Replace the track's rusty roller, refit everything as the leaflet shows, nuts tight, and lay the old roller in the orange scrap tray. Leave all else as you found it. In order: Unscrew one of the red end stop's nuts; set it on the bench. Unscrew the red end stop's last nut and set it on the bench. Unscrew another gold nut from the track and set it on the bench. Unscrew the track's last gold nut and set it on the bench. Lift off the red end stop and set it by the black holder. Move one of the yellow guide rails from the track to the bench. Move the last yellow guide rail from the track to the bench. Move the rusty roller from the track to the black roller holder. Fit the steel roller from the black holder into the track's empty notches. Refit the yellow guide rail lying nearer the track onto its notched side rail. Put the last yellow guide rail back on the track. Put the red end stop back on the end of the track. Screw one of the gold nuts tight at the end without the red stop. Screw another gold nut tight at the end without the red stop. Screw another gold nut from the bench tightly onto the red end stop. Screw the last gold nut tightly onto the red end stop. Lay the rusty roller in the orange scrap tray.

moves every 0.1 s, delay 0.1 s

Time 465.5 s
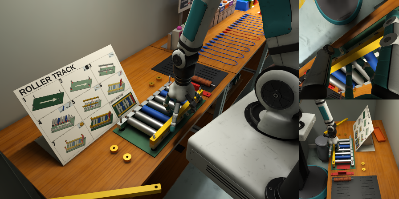C539 R530652418501600501422500562039t500473646i612464630m517523647r484522647l389464631e553495386

Ri501500499
R502498500
R502493500
R500486499
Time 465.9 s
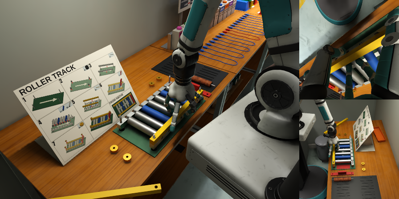C539 R530651418500600501421500562038t500473646i613464629m516522646r484522647l387463629e554495385

R495476493500502500500
R489470485500504500500
R479479472500507500500
R469493463499510500500
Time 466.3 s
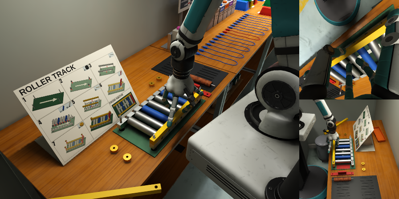C539 R525641411501600502425499567038t500473646i613464629m516522646r484522647l387463629e558490374

R464500459499511500500
R464501458499512500500
R465502457499512501500
R465502458499511501500
